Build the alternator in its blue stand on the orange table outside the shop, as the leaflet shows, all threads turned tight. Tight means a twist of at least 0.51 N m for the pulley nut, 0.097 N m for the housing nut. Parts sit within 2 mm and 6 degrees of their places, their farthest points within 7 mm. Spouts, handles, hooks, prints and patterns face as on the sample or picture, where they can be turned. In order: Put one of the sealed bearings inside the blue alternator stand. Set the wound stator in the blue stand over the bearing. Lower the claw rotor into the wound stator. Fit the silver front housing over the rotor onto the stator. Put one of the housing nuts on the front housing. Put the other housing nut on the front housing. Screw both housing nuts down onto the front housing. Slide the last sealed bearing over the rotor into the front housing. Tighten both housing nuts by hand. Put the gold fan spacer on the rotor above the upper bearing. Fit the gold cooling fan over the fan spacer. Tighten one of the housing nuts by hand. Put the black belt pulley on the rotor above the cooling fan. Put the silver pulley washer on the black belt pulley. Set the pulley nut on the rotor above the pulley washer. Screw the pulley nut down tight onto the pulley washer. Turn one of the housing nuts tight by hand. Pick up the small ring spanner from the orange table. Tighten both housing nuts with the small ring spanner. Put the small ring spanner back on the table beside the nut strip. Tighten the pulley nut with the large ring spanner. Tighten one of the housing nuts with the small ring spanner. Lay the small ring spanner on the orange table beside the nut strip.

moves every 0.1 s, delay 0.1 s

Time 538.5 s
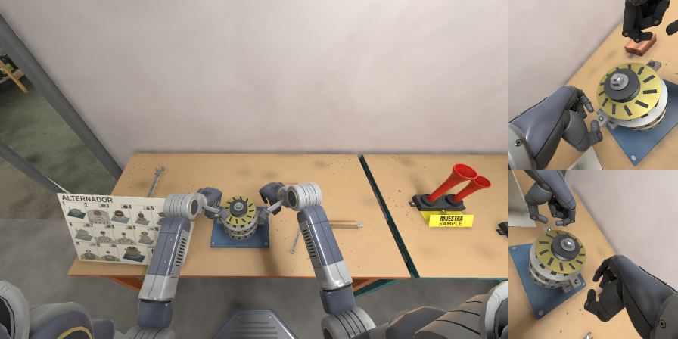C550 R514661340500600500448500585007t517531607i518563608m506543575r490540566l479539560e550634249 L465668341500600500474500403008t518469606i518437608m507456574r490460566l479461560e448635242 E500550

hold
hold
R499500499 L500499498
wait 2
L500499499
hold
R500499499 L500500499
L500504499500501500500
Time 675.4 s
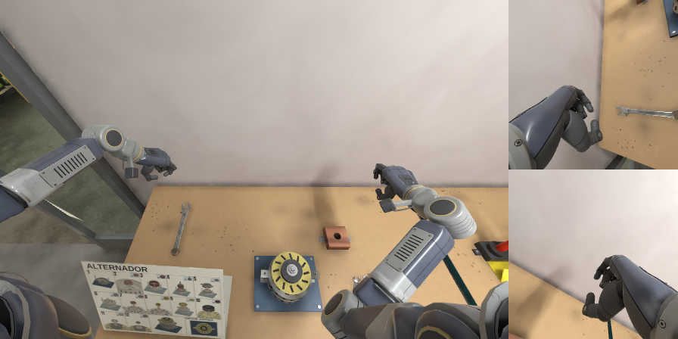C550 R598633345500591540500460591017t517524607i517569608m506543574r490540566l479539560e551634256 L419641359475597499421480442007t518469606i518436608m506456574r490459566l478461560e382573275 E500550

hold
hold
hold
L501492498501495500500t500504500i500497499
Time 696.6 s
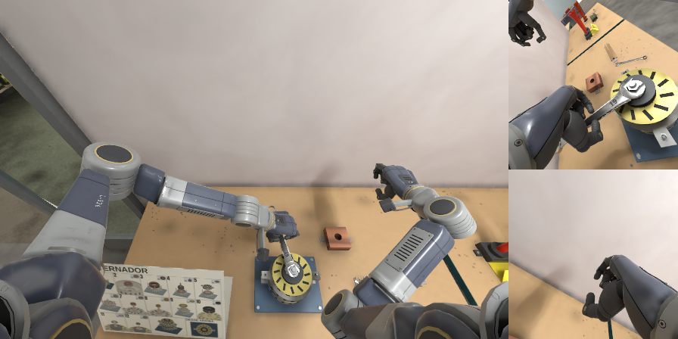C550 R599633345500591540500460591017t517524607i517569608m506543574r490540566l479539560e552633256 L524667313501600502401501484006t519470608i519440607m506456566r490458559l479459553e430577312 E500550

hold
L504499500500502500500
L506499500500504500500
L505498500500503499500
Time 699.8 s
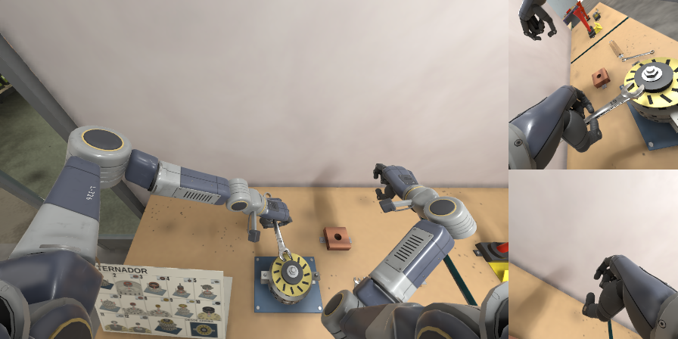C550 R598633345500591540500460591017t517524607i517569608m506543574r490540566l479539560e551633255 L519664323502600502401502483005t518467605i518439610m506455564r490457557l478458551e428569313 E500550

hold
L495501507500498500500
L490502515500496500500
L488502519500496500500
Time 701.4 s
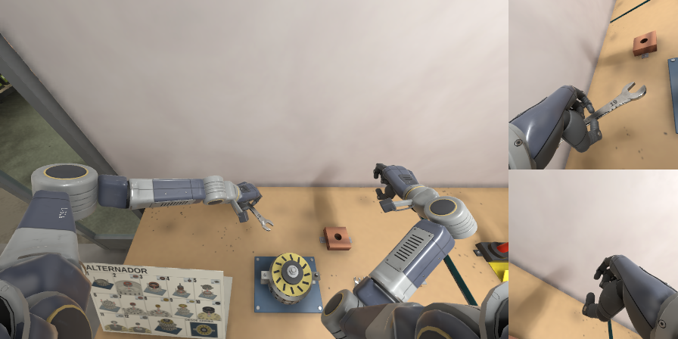C550 R598633345500591540500460591017t517524607i517569608m506543574r490540566l479539560e552633255 L496669345500600503424502434005t517467606i518439610m506455563r490456556l478458551e411582302 E500550

L481501503500481500500
L482501501500481500500t499497499i501509494
L482500500500481500500e494519482
L482500500501481500500e496517484
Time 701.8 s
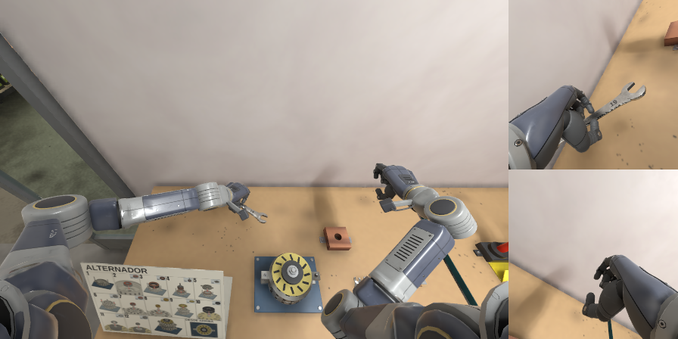C550 R598633345500591540500460591017t517524607i517569608m506543574r490540566l479539560e551633256 L487670347499600503447502415006t517468606i518439610m506455563r490456556l478458551e405594292 E500550

L482500499501482500500
L482500498500482500500
L482500498500481500500
L482500498500481500500
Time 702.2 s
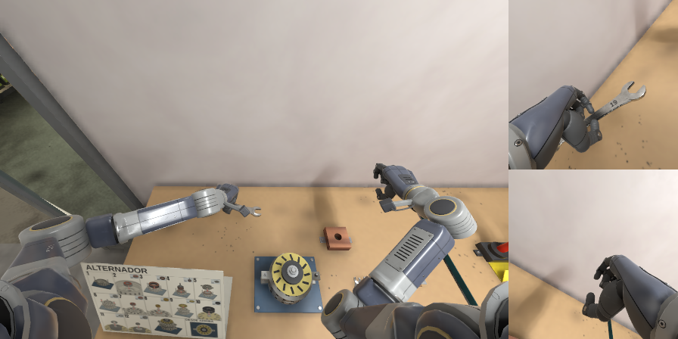C550 R598633345500591540500460591017t517524607i517569608m506543574r490540566l479539560e552633256 L479671347499600503472502404006t517469607i518439609m506455563r490456556l478458551e404601285 E500550

L482499498500481500500
L482500498500481500500e503509492
L482500499500482501500
L482500499500482501500
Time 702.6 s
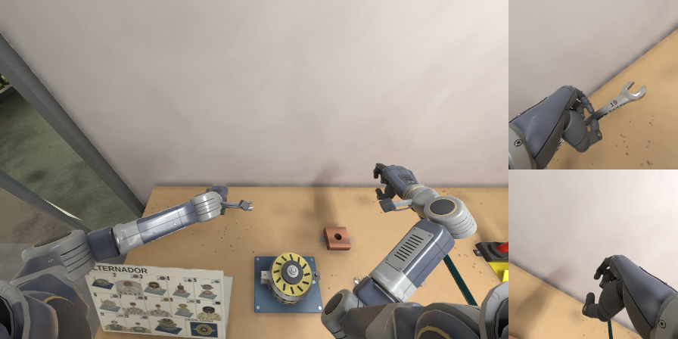C550 R598633345500591540500460591017t517524607i517569608m506543574r490540566l479539560e552634256 L471671347498600502501502400006t517469607i518439609m506455563r490456556l478458551e404607279 E500550

L482500498500481500500
L482499498500481500500
L482499498500481500500
L482500499501481500500e506506497
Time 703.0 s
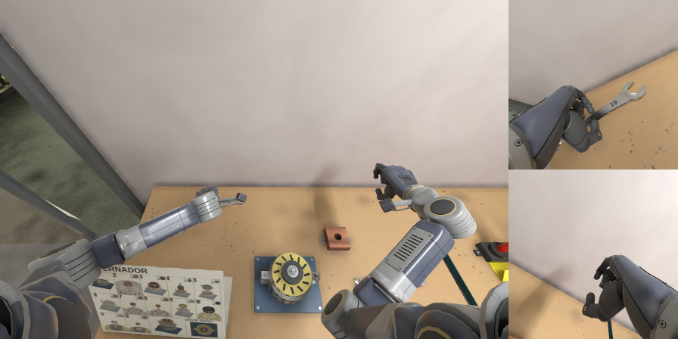C550 R598633345500591540500460591017t517524607i517569608m506543574r490540566l479539560e552633256 L463671346498600502529502404006t517469607i518439609m506455563r490456556l478458551e406612276 E500550

L482500498501481500500e505504499
L482500498500482500500
L482501498500482500500
L482501499500481500500
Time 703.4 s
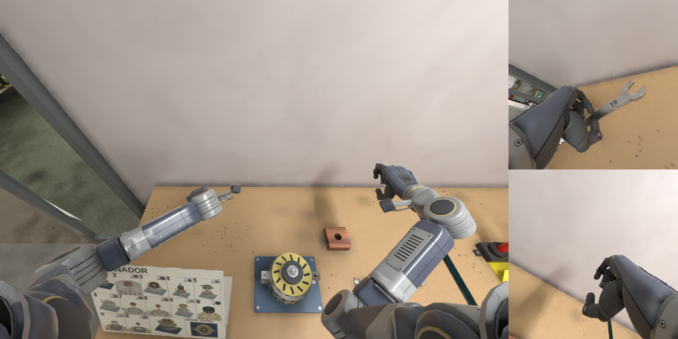C550 R598633345500591540500460591017t517524607i517569608m506543574r490540566l479539560e552633256 L455672346498600501555502416006t517469607i518439609m506455563r490456556l478458551e409614274 E500550

L483503498500481500500
L481505497500481500500
L479507497500482501500e505503500
L477510497501482501500e504503500
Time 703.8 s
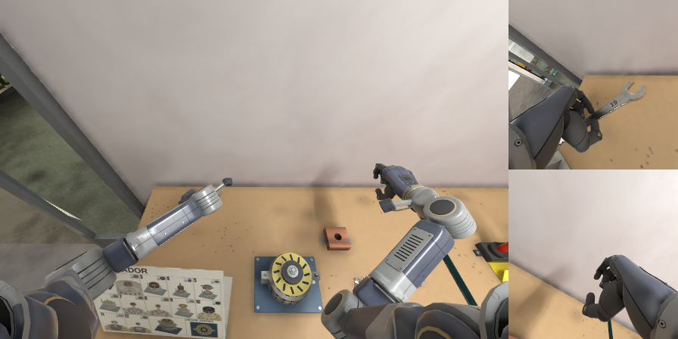C550 R598633345500591540500460591017t517524607i517569608m506543574r490540566l479539560e551633256 L447675346497600500576502436006t517469607i518439609m506455563r490456556l478458551e412618273 E500550

L476512497501482500500e504504498
L476515496500482499500e505504497
L477516495501483500500e505504498
L477516495501483500500
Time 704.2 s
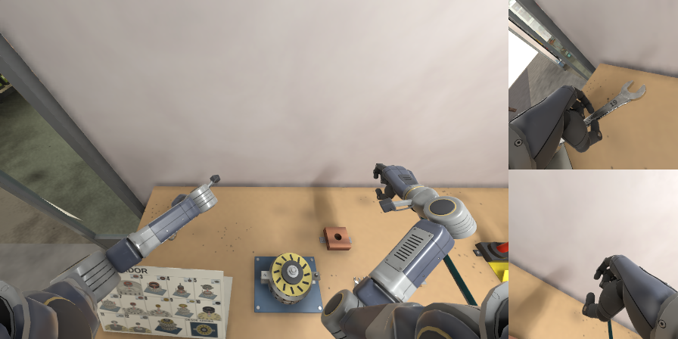C550 R598633345500591540500460591017t517524607i517569608m506543574r490540566l479539560e552634256 L437681344498600500591502458006t517469607i518439609m506455563r490456556l478458551e414619272 E500550

L477516496501483500500
L478516496501483500500
L479515496501483500500
L482512496500486500500
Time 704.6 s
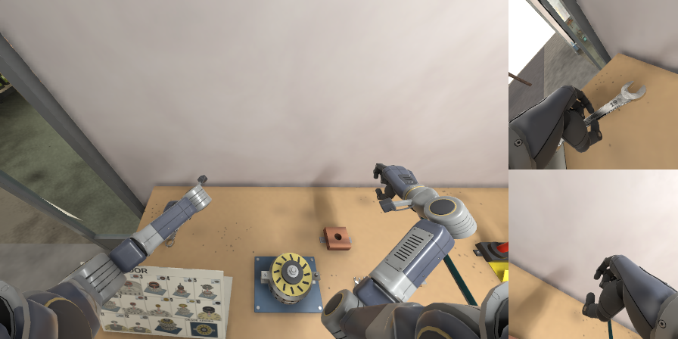C550 R598633345500591540500460591017t517524607i517569608m506543574r490540566l479539560e552633256 L427688343497600501599503483006t517469607i518439609m506455563r490456556l478458551e416621271 E500550

L487508497500490500500
L493503498
hold
hold
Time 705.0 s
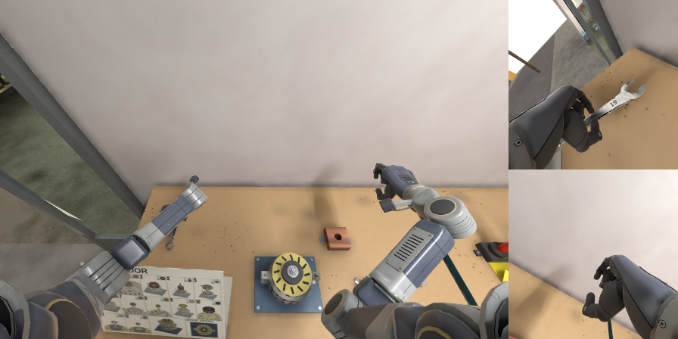C550 R598633345500591540500460591017t517524607i517569608m506543574r490540566l479539560e552633256 L422692342498600501600503496006t517469607i518439609m506455563r490456556l478458551e418621272 E500550

hold
hold
hold
L501498500
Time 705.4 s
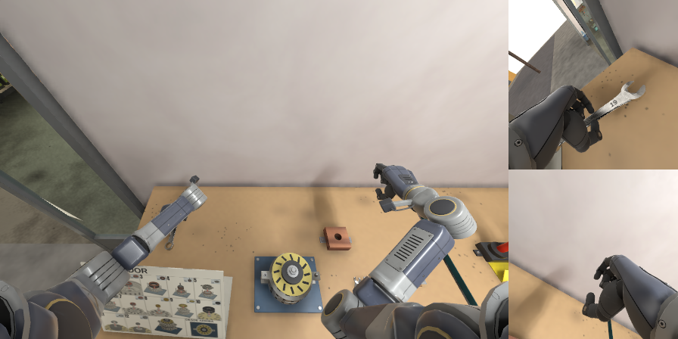C550 R598633345500591540500460591017t517524607i517569608m506543574r490540566l479539560e552633256 L422692342497600501600503495006t517469607i518439609m506455563r490456556l478458551e418621272 E500550

hold
hold
hold
Le496495506
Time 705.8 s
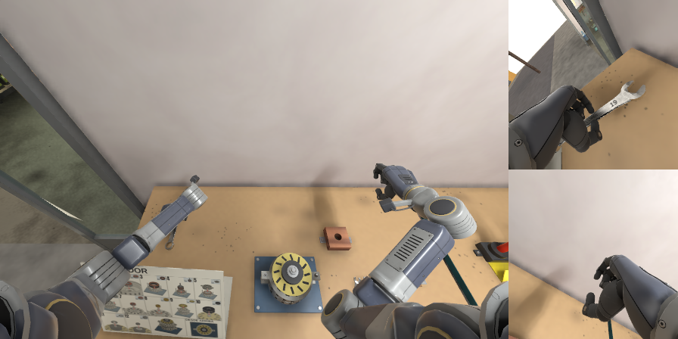C550 R598633345500591540500460591017t517524607i517569608m506543574r490540566l479539560e552633256 L422692343497600501600503495006t517469607i518439609m506455563r490456556l478458551e418621272 E500550

Le491489510
Le489486513
Le489486513
Le491487513
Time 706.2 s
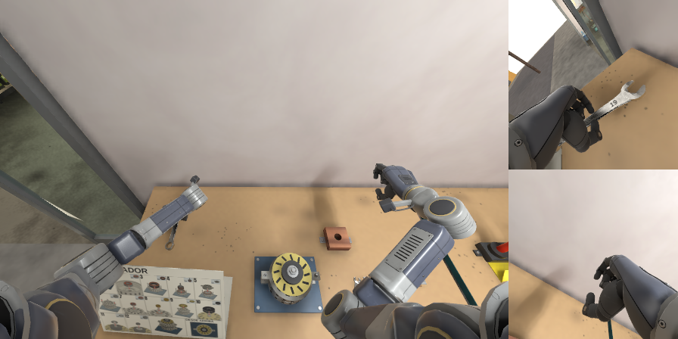C550 R598633345500591540500460591017t517524607i517569608m506543574r490540566l479539560e552633255 L422692343497600501600503495006t517469607i518439609m506455563r490456556l478458551e415618275 E500550

hold
hold
hold
L500506499
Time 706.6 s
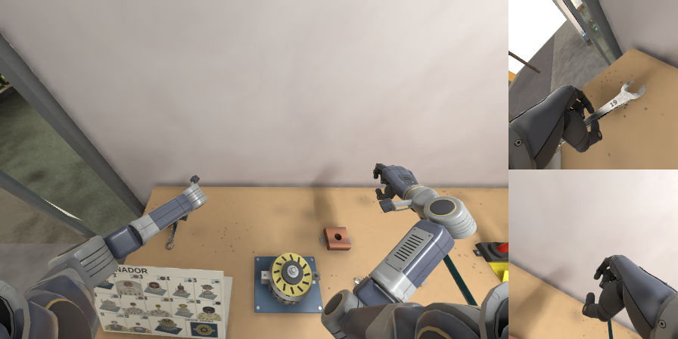C550 R598633345500591540500460591017t517524607i517569608m506543574r490540566l479539560e552633255 L422692343497600501600503495006t517469607i518439609m506455563r490456556l478458551e413614278 E500550

L500513499500500499500
L500516499
L500516499e508501506
L501516499e509501507
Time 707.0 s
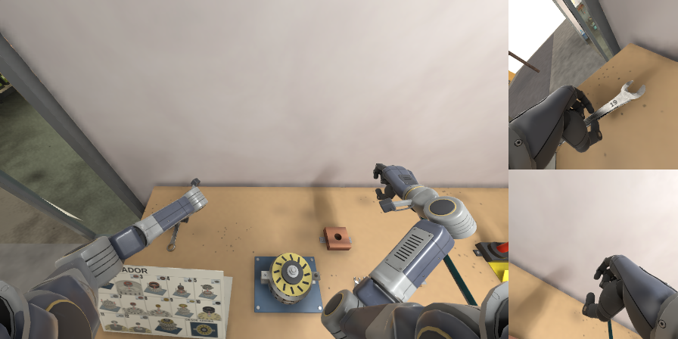C550 R598633345500591540500460591017t517524607i517569608m506543574r490540566l479539560e552633256 L422698343498600500600502495006t517469607i518439609m506455563r490456556l478458551e415615279 E500550

L500516499e509502506
L500515499
L500513499
L501507499
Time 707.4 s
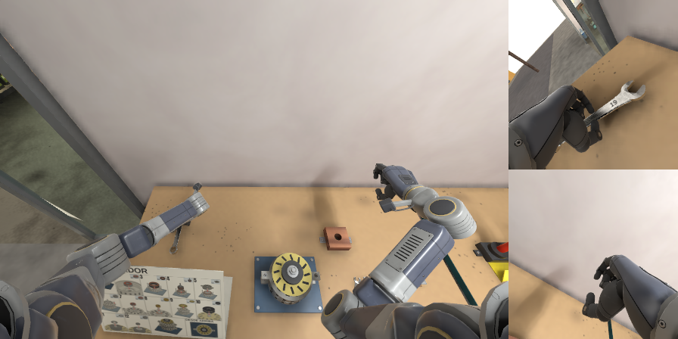C550 R598633345500591540500460591017t517524607i517569608m506543574r490540566l479539560e552633255 L423705343498600500600502495006t517469607i518439609m506455563r490456556l478458551e418616281 E500550

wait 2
L499498499
hold
L499498499
L499498499
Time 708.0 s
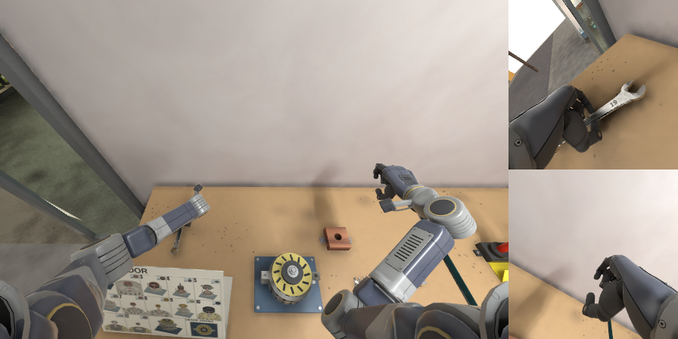C550 R598633345500591540500460591017t517524607i517569608m506543574r490540566l479539560e552633256 L423707343498600500600502495006t517469607i518439609m506455563r490456556l478458551e420617281 E500550

hold
hold
hold
L500500499
L500502499
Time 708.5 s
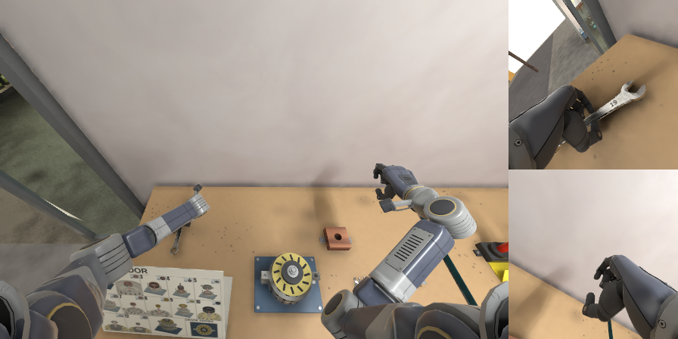C550 R598633345500591540500460591017t517524607i517569608m506543574r490540566l479539560e552633255 L422707343498600500600502495006t517469607i518439609m506455563r490456556l478458551e419617281 E500550

L500503499
L501502499
L501502499
L501503499
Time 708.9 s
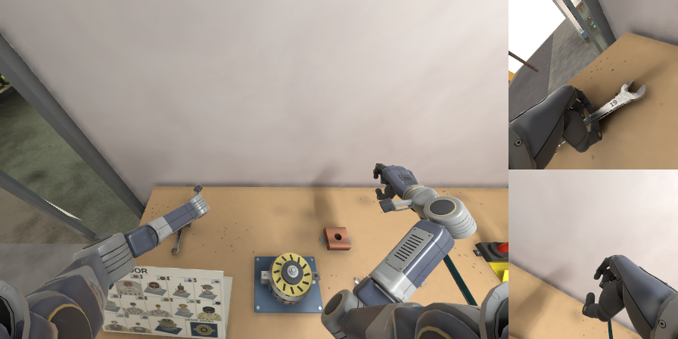C550 R598633345500591540500460591017t517524607i517569608m506543574r490540566l479539560e552633255 L422708343498600500600502495006t517469607i518439609m506455563r490456556l478458551e421617281 E500550

L500503499
L500502498
L500501498
hold
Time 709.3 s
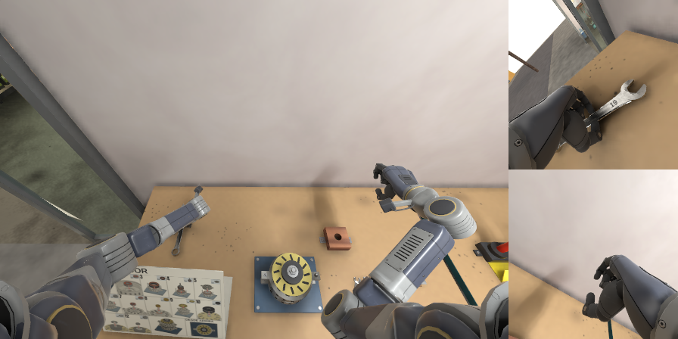C550 R598633345500591540500460591017t517524607i517569608m506543574r490540566l479539560e552633256 L422710343498600500600502495007t517470608i518440608m506455563r490456556l478458551e422617282 E500550

L500500499
hold
L500499499
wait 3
Lt500494496
hold
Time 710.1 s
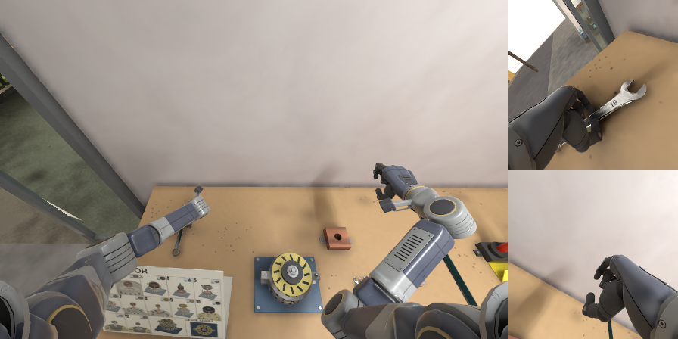C550 R598633345500591540500460591017t517524607i517569608m506543574r490540566l479539560e552633256 L422710343498600500600502495007t517470608i518440608m506455563r490456556l478458551e422617282 E500550

hold
L500498499
Lt500495497i501507497
L500500499t500497498i501503498
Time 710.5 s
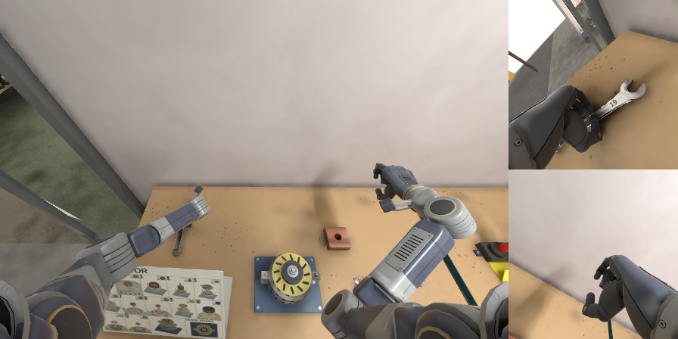C550 R598633345500591540500460591017t517524607i517569608m506543574r490540566l479539560e552633256 L422710343498600500600502495007t518470608i518440608m506455563r490456556l478458551e422617282 E500550

L500501499t500501500i500500499
Lt500502500i500498500
Lt500503500i500497500
Lt499505501i499496500
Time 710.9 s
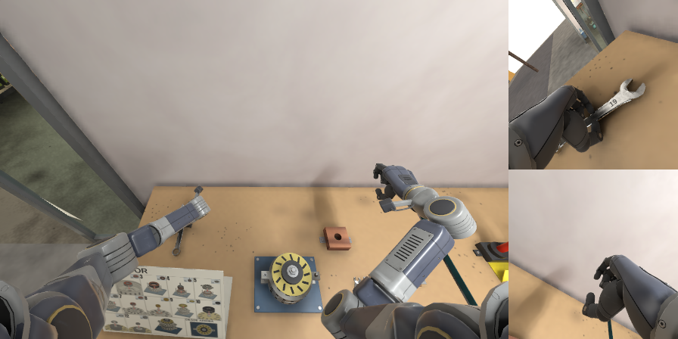C550 R598633345500591540500460591017t517524607i517569608m506543574r490540566l479539560e551633256 L422710343498600500600502495009t518471608i518439608m506455563r490456556l478458551e422617282 E500550

Lt499508500i499491500m500501503r500502502l500501502
L499495499t499505499i499492500m500501506r500501503l501502503
L499487499m500500506r500502506l501502506
L500477499500501500500t500500499m500500506r500500504
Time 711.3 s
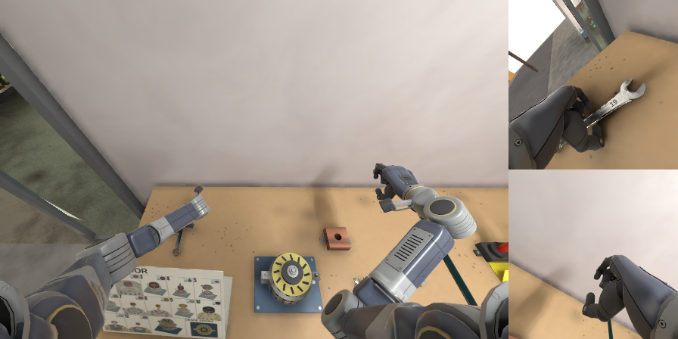C550 R598633345500591540500460591017t517524607i517569608m506543574r490540566l479539560e552633256 L422709343498600500600502495020t517478607i517430608m506456567r490458559l479460554e421617282 E500550

L500468499m500500505r500500504l500500503
L500461499503504501500m500501504r500500502l500500502e478494490
L500458498507509503500r500500502e474493485
L500458496510512505500l500500501e474493482
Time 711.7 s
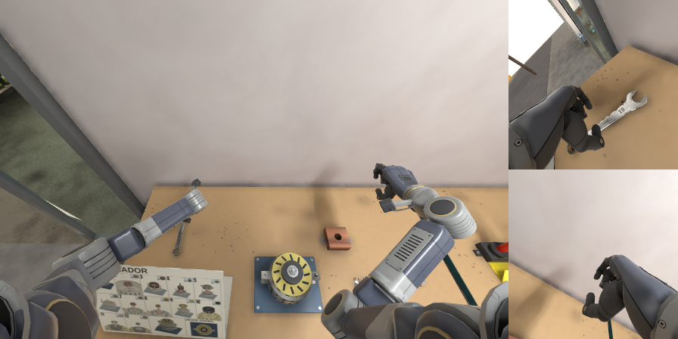C550 R598633345500591540500460591017t517524607i517569608m506543574r490540566l479539560e552633256 L422694343497600504599503490020t517478607i517429608m506457573r490458564l479461558e414615278 E500550

L500457497511512505500r500501501l500500501e475492482
L500456497511513505500r500501501e476490484
L501456497510513505500e476487486
L501457498510513505500r500501501e477484488
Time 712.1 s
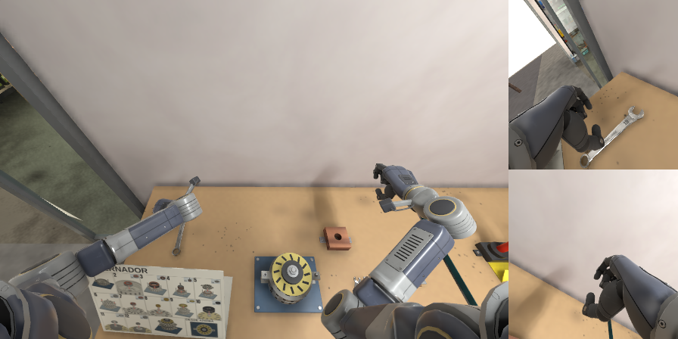C550 R598633345500591540500460591017t517524607i517569608m506543574r490540566l479539560e552633256 L422675343492598521595514473020t517478607i517429608m506457574r490459565l478461559e402612270 E500550

L500458498510513505500e478482489
L500465498509511504500e482484490
L500474498506507502500e488489493
L500485498504504501500e493493497
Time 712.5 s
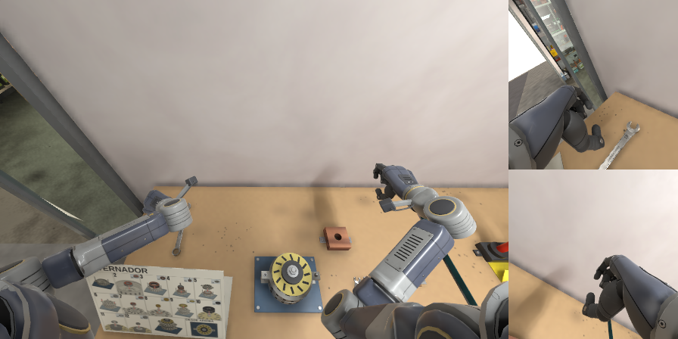C550 R599633345500591540500460591017t517524607i517569608m506543574r490540566l479539560e552633256 L422659343491593535588524460020t517478607i517429608m506457574r490460566l478461559e393605265 E500550

L501494499e497497499
hold
hold
L500500499
